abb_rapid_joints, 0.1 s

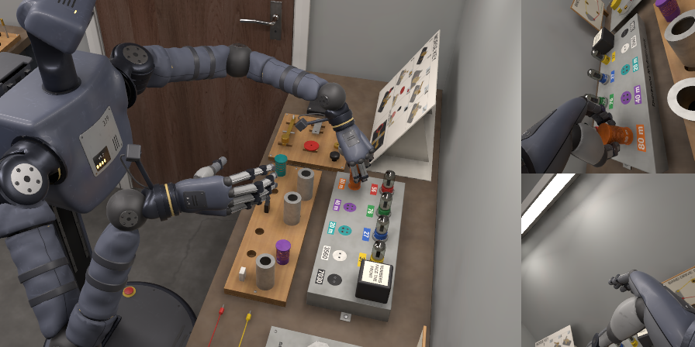R joints 38 30 -10 136 -138 61 -90, 498 -90 385, 33 93 -14, 92 -28 29, 96, tips 15 -12 123, 21 106 124, 4 106 125, -13 107 122, -28 104 102. L joints 63 55 -62 81 81 -53 -38, 647 340 48, 23 19 -95, -62 78 1, 24, tips 15 -26 124, 24 -64 125, 6 -64 126, -10 -43 56, -22 -42 51. Torso joints 709. Base. Camera 790 -815 1072, -25 70 -67, 94 34 0
T_ROB_R: MoveAbsJ [37.6,30.1,-10.4,136.1,-137.6,61.0,-90.5], vmax, fine, tool0;
T_ROB_R: g_MoveTo 96.0;
T_ROB_R: Set_thumb [15.0,-12.0,123.1];
T_ROB_R: Set_index [21.1,105.6,124.2];
T_ROB_R: Set_middle [4.0,106.3,125.3];
T_ROB_R: Set_ring [-12.5,106.7,121.6];
T_ROB_R: Set_little [-28.1,104.4,102.2];
T_ROB_L: MoveAbsJ [62.6,55.4,-62.2,80.6,81.0,-52.9,-38.5], vmax, fine, tool0;
T_ROB_L: g_MoveTo 23.6;
T_ROB_L: Set_thumb [15.2,-25.5,124.2];
T_ROB_L: Set_index [24.3,-64.4,125.3];
T_ROB_L: Set_middle [6.2,-63.8,125.6];
T_ROB_L: Set_ring [-10.0,-43.1,55.9];
T_ROB_L: Set_little [-21.9,-42.1,51.0];
Set_torso [709.3];
Set_base [0.0,0.0,0.0];

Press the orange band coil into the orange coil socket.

T_ROB_L: MoveAbsJ [62.4,55.3,-62.2,80.4,81.0,-52.6,-38.6], vmax, fine, tool0;
T_ROB_L: g_MoveTo 8.6;
T_ROB_L: Set_thumb [18.2,-58.5,111.2];
T_ROB_L: Set_index [21.3,-47.4,119.3];
T_ROB_L: Set_middle [5.2,-46.8,117.6];
T_ROB_L: Set_ring [-10.3,-42.5,56.2];
T_ROB_L: Set_little [-21.5,-42.0,51.2];
Set_base [0.1,0.0,0.0];
